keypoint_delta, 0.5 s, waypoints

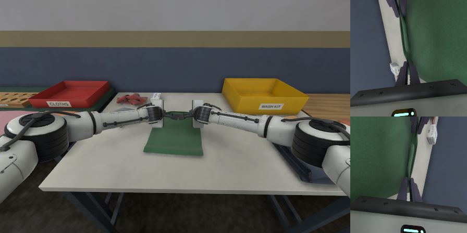R 95 424 627, -8 54 84, 1 -84 54, 8. L -68 424 628, 8 54 84, 0 84 -54, 7. Base. Head 0 36. Camera 448, 0 58 81, 100 0 0

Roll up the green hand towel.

R500497501500506496500499502 L500497501500515489500490506 B500500500 E500500
